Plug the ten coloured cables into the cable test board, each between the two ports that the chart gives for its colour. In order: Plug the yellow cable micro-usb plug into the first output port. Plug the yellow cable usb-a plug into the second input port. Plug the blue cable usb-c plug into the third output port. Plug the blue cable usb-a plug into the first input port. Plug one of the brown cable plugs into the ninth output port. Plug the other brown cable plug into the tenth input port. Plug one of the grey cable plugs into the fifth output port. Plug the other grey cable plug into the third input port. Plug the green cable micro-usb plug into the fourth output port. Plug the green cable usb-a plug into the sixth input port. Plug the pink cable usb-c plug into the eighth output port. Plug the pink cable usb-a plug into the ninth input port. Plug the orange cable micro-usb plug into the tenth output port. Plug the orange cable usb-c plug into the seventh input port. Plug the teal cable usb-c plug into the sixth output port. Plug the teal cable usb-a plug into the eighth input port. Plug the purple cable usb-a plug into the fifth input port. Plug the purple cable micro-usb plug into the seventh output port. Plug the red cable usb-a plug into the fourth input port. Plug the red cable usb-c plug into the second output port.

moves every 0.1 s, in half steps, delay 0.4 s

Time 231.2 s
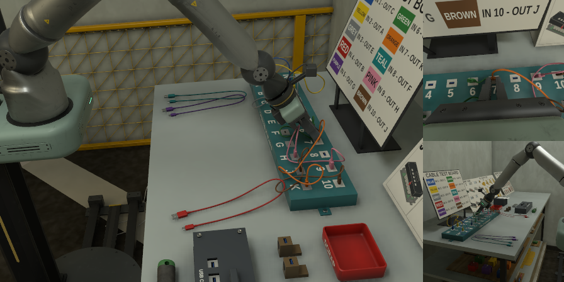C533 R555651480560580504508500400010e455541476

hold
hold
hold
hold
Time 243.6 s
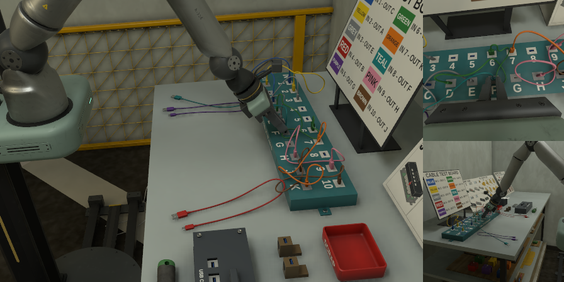C533 R537652492559580504508500400010e451531496

hold
hold
hold
hold
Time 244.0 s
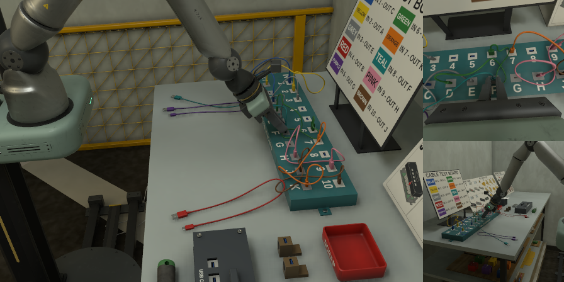C533 R537652492559580504508500400010e451531496

R500498500501500498520
hold
R500500500
R500502500
R498494499
R494482499
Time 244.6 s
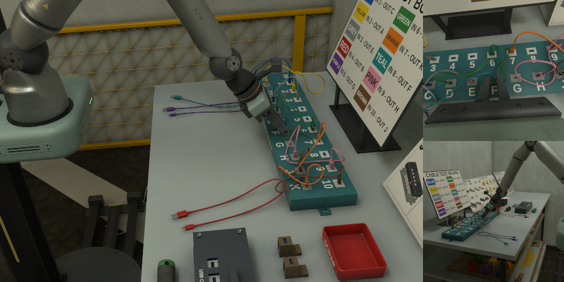C533 R537652492560580505508500400030e451530496

R487468498
R482454500
R472448511503500508500
R465446521505502516500
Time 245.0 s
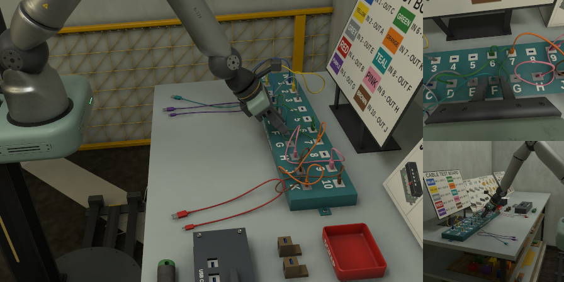C533 R536650492560580505508500400030e449529495

R459450529506506523500e449478422
R454458544510506529500e460488436
R448464557513506537500
R435464568515508547500
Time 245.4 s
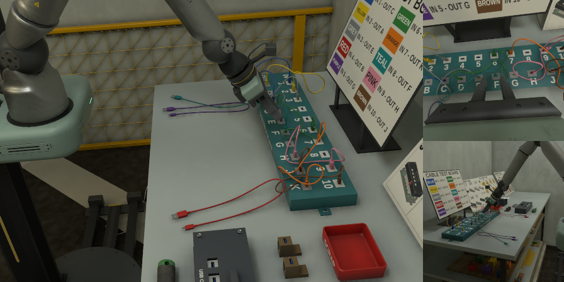C533 R530638495554584506506503400030e439522486

R427470580516512554500
R421488588517514560500
R418510589516516563500
R416530590513518564500
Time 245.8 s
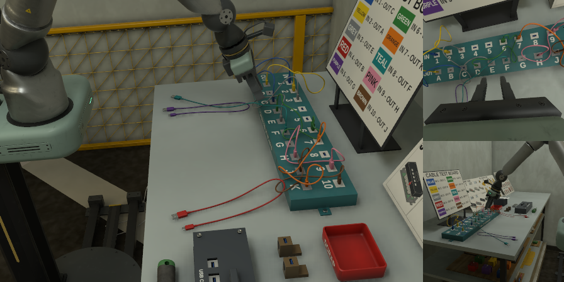C533 R517629508527596511497512401030e432520476

R415542592510518565500e573558511
R416546590508516566500e579570512
R422548586505514563500e578576518
R427554580505510558500
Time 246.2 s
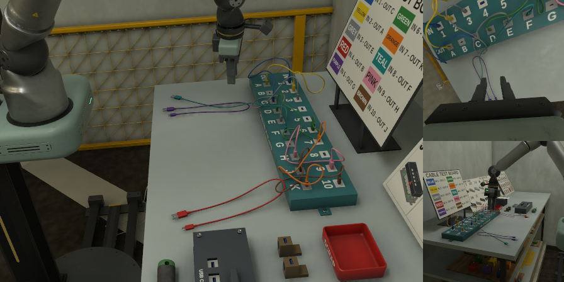C533 R501631524489598519480517404030e440525478

R437558569505506549500
R448558557505502540500
R457550546505500531500
R472536531503500521500
